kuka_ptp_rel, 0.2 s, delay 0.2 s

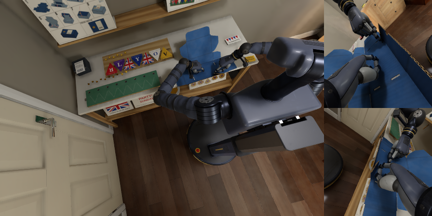R joints 63 47 -90 104 84 -45 -31, 445 -106 785, 0 -5 -100, 13 99 -5, 0, tips 33 78 94, 28 112 121, 6 40 64, -10 38 59, -22 38 55. L joints 44 38 -64 92 79 -52 -51, 504 88 760, 13 -3 -99, -7 100 -4, 0, tips 32 -78 94, 29 -110 122, 6 -40 64, -10 -37 58, -22 -38 54. Torso joints 677. Base. Camera -86 407 1806, 33 2 -94, -24 -97 -10

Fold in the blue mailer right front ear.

R: PTP_REL {A1 1.56, A2 0.09, A3 1.15, A4 -0.93, A5 -2.12, A6 -0.74, A7 7.12}
R: SET_index({index_x 1.0, index_y -0.8, index_z -0.1})
L: PTP_REL {A1 -0.01, A2 0.04, A3 -0.01, A4 0.14, A5 -0.09, A6 0.02, A7 0.11}
